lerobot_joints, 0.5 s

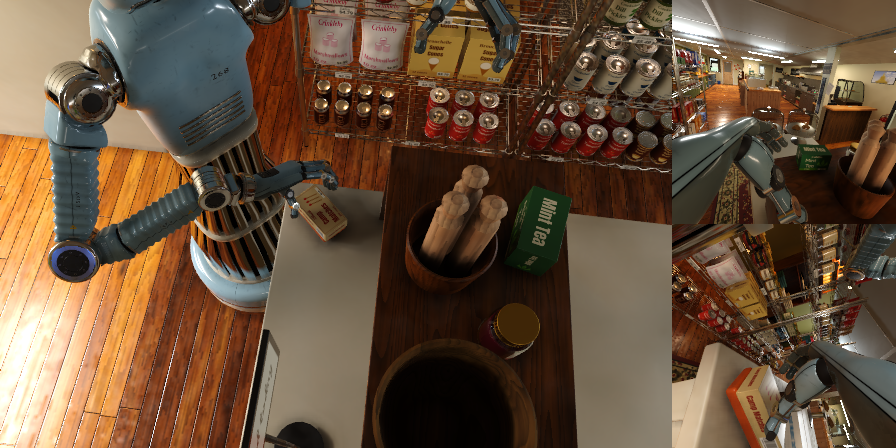R joints 26 43 -60 136 28 -43 -24, 309 68 77, 56 13 -82, -9 99 10, 86, tips 16 38 127, 25 140 127, 7 140 127, -11 141 122, -28 144 107. L joints 22 87 35 126 78 -89 95, 433 290 505, 41 -58 -70, -82 -58 0, 106, tips 16 -28 126, 25 -150 127, 6 -150 127, -11 -151 122, -28 -153 105. Torso joints 471. Camera 775 -219 1157, -32 25 -91, 61 79 0
{"right_j1.pos": 25.8, "right_j2.pos": 42.6, "right_j3.pos": -59.5, "right_j4.pos": 135.7, "right_j5.pos": 27.8, "right_j6.pos": -43.5, "right_j7.pos": -24.1, "right_grip.pos": 80, "right_thumb_x.pos": 16.1, "right_thumb_y.pos": 37.9, "right_thumb_z.pos": 127.0, "right_index_x.pos": 24.8, "right_index_y.pos": 140.4, "right_index_z.pos": 126.9, "right_middle_x.pos": 6.6, "right_middle_y.pos": 140.5, "right_middle_z.pos": 127.1, "right_ring_x.pos": -11.4, "right_ring_y.pos": 141.1, "right_ring_z.pos": 122.3, "right_little_x.pos": -27.7, "right_little_y.pos": 144.0, "right_little_z.pos": 106.5, "left_j1.pos": 22.2, "left_j2.pos": 87.4, "left_j3.pos": 34.7, "left_j4.pos": 126.4, "left_j5.pos": 77.9, "left_j6.pos": -88.7, "left_j7.pos": 95.3, "left_grip.pos": 98, "left_thumb_x.pos": 16.4, "left_thumb_y.pos": -27.7, "left_thumb_z.pos": 126.4, "left_index_x.pos": 24.8, "left_index_y.pos": -149.8, "left_index_z.pos": 127.5, "left_middle_x.pos": 6.5, "left_middle_y.pos": -150.3, "left_middle_z.pos": 127.2, "left_ring_x.pos": -11.3, "left_ring_y.pos": -150.9, "left_ring_z.pos": 122.3, "left_little_x.pos": -27.7, "left_little_y.pos": -152.5, "left_little_z.pos": 105.3, "t1.pos": 471.0}

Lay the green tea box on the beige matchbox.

{"right_j1.pos": 33.0, "right_j2.pos": 60.6, "right_j3.pos": -59.8, "right_j4.pos": 136.6, "right_j5.pos": 48.1, "right_j6.pos": -26.1, "right_j7.pos": -29.3, "right_grip.pos": 80, "right_thumb_x.pos": 16.1, "right_thumb_y.pos": 37.4, "right_thumb_z.pos": 126.8, "right_index_x.pos": 24.7, "right_index_y.pos": 140.5, "right_index_z.pos": 126.9, "right_middle_x.pos": 6.6, "right_middle_y.pos": 140.5, "right_middle_z.pos": 127.0, "right_ring_x.pos": -11.4, "right_ring_y.pos": 141.5, "right_ring_z.pos": 122.1, "right_little_x.pos": -27.8, "right_little_y.pos": 143.9, "right_little_z.pos": 106.6, "left_j1.pos": 17.1, "left_j2.pos": 118.2, "left_j3.pos": 10.3, "left_j4.pos": 117.6, "left_j5.pos": 80.6, "left_j6.pos": -48.6, "left_j7.pos": 102.1, "left_grip.pos": 91, "left_thumb_x.pos": 15.4, "left_thumb_y.pos": -31.4, "left_thumb_z.pos": 128.4, "left_index_x.pos": 24.8, "left_index_y.pos": -145.5, "left_index_z.pos": 127.4, "left_middle_x.pos": 6.5, "left_middle_y.pos": -146.3, "left_middle_z.pos": 127.2, "left_ring_x.pos": -11.3, "left_ring_y.pos": -146.9, "left_ring_z.pos": 122.3, "left_little_x.pos": -27.6, "left_little_y.pos": -149.0, "left_little_z.pos": 106.0, "t1.pos": 471.2}
